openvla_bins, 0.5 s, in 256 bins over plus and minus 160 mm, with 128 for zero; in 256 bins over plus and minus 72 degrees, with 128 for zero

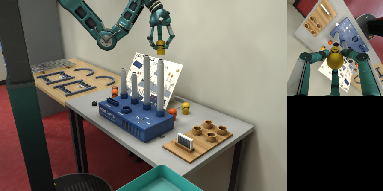R 78 -227 1157, 7 92 40, -87 -15 48, 36, tips 0 -26 152, 23 13 152, -23 13 152. Base. Camera 676, -1 -92 -39

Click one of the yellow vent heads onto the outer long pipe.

129 134 120 128 129 133 35 128 128 128 128 128 128 128 128 128 128 128 128
